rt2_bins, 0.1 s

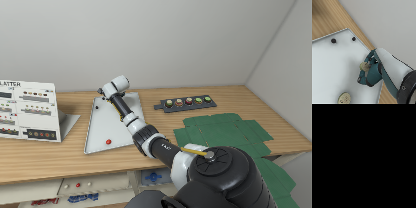R 660 -346 50, 0 0 -100, 95 -32 0, 17, tips 18 24 107, 17 68 108, 6 44 67, -10 40 59, -21 39 54. Base. Head -46 40. Camera 72 -64 586, 50 -55 -67, -72 -69 3

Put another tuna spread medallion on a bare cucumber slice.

0 121 111 132 127 128 116 251 128 128 128 128 128 128 128 128 128 128 128 128 128 128 128 128 128 128 128 128
